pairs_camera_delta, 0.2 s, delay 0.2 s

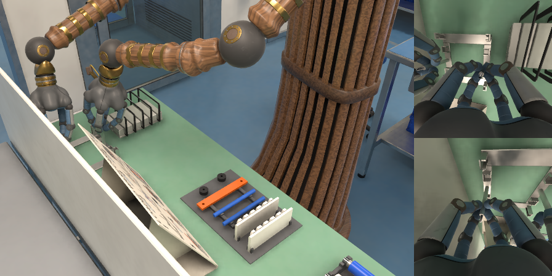R -463 14 1344, 10 96 25, 98 -6 -17, 10, tips 0 -15 179, 17 0 180, 0 14 180, -14 0 180. L -347 -43 1417, -28 70 65, 8 -66 75, 9, tips 0 13 179, 15 0 180, 0 -16 180, -15 0 180. Base. Camera 928, 0 -79 -62

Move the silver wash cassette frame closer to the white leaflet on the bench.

R: position x=+0 y=+1 z=+0 grip=-10 thumb thumb_x=+0 thumb_y=+17 thumb_z=-9 index index_x=-24 index_y=+0 index_z=-14 middle middle_x=+0 middle_y=-21 middle_z=-14 ring ring_x=+21 ring_y=+0 ring_z=-14 | L: position x=-1 y=+1 z=+0 grip=-9 thumb thumb_x=+0 thumb_y=-19 thumb_z=-13 index index_x=-29 index_y=+0 index_z=-21 middle middle_x=+0 middle_y=+31 middle_z=-21 ring ring_x=+30 ring_y=+0 ring_z=-21 | base forward=+0 left=+0 turn_left=+0.0
